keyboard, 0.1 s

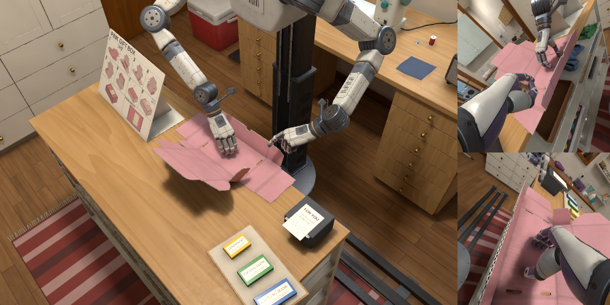R -93 1235 1078, 0 100 0, 51 -1 -86, 55, tips 15 12 125, 21 82 125, 4 82 126, -13 83 122, -28 84 109. L 126 1168 978, -27 96 -1, 96 27 3, 0, tips 33 -78 94, 29 -110 122, 5 -40 64, -10 -38 59, -22 -37 55. Base. Camera 2092, -6 77 64, 100 7 0

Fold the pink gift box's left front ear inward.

R> x15 L> d13 f9 w4 e1 l1
